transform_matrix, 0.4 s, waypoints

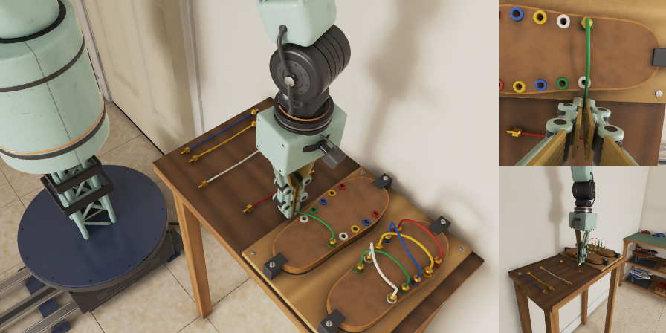R 225 -667 40, 0 3 -100, -99 11 0, 3. Base. Camera -177 -1022 760, 42 50 -75, 76 -65 0
matrix: -0.109 -0.994 0.003 0.225 -0.994 0.109 0.031 -0.667 -0.031 0.000 -1.000 0.040; gripper: 0.003
base: 0.000 0.000 0.000

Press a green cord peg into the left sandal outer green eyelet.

matrix: -0.109 -0.994 0.003 0.226 -0.994 0.109 0.030 -0.670 -0.030 0.000 -1.000 0.054; gripper: 0.001
base: 0.001 0.000 0.000
